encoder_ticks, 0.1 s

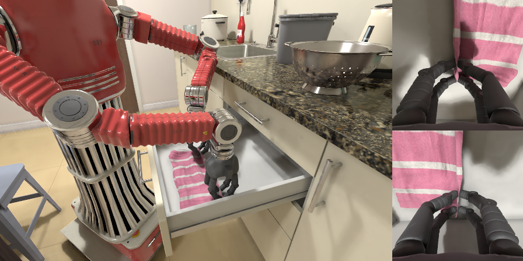R joints 67 -3 -72 47 55 -83 -2, 599 23 645, 0 0 -100, 66 75 0, 0, tips 18 -5 147, 18 10 147, -18 7 147, -18 -8 147. L joints 72 43 -97 110 -117 74 -59, 424 177 645, 0 0 -100, -66 -75 0, 0, tips 18 5 147, 18 -9 146, -18 -8 147, -18 6 147. Torso joints 342. Camera 778 -373 1122, -47 72 -51, 85 53 -4
2812,2015,1228,2580,2677,1107,2028,0,18,-5,147,18,10,147,-18,7,147,-18,-8,147,2862,2540,941,3300,722,2893,1373,0,18,5,147,18,-9,146,-18,-8,147,-18,6,147,342

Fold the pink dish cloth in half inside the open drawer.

2820,1994,1233,2525,2680,1122,2002,0,18,29,122,18,-37,110,-18,-40,109,-18,38,110,2865,2532,943,3274,732,2887,1350,0,18,-29,122,18,36,111,-18,37,110,-18,-40,109,342
